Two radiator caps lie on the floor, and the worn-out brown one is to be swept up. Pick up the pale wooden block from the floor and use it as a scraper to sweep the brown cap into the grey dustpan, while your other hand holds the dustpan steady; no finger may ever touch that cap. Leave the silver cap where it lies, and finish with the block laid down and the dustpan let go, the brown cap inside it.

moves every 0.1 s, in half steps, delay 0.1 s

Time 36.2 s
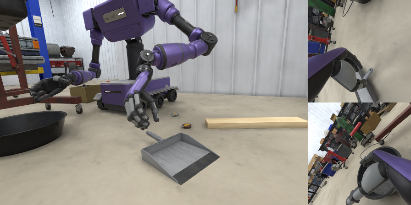C512 R330519519555511417417518447168t526481716i537682718m507683719r478684713l451681680e335501717 L489564444543586475576479561056t526459717i537377720m507377719r479376713l452373691e588466537

L508526497
L511540496
L510542493
L506540496
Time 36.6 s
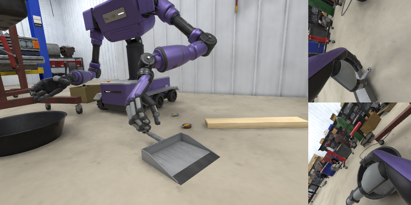C512 R330519519555511417417518447168t526481716i537682718m507683719r478684713l451681680e335501717 L490571443544586475576479561056t526459717i537377720m507377719r479376713l452373691e587468538

L503534499499502502500
L500528500
L501522503
L500512504
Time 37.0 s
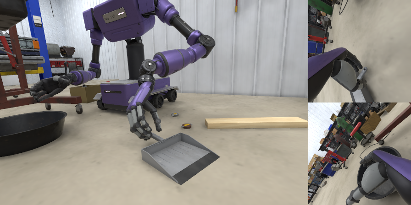C512 R330519519555511417417518447168t526481716i537682718m507683719r478684713l451681680e335501717 L491578442544586475576478561056t526459717i537377720m507377719r479376713l452373691e585470539

L501502503
hold
Lt500497500i500505500m500504500r500505500l500504500
Lt500496500m500505500r500506500l500505500
